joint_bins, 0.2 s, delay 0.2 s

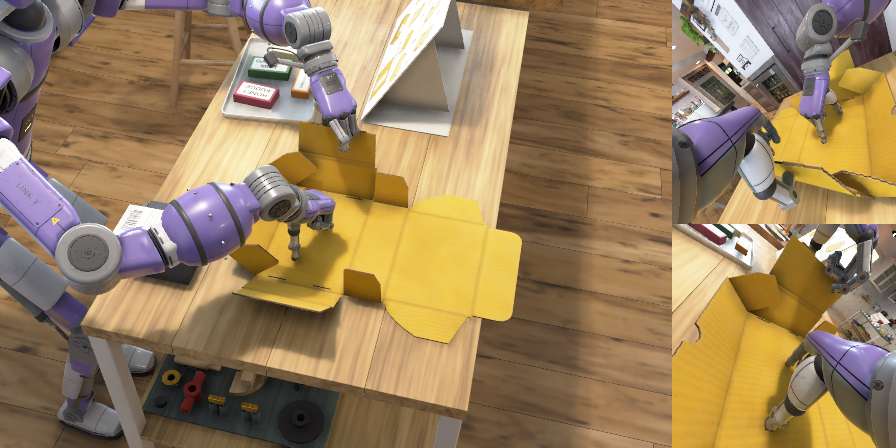R joints 91 28 -64 81 73 -59 -24, 591 -27 16, 6 -2 -100, 40 92 1, 55, tips 12 -3 125, 13 91 127, 6 45 63, -10 43 56. L joints 93 46 -58 96 78 -54 -13, 603 115 122, 18 -12 -98, -59 78 -21, 30, tips 16 -15 107, 16 -78 107, 7 -43 74, -10 -41 66. Torso joints 369. Base. Camera 863 -976 1088, -16 67 -72, 97 24 1

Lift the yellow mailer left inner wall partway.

128 128 128 127 129 128 127 107 128 128 128 128 128 128 128 128 128 128 128 128 126 139 136 122 145 123 108 75 128 128 128 128 128 128 128 128 128 128 128 128 128 128 128 128
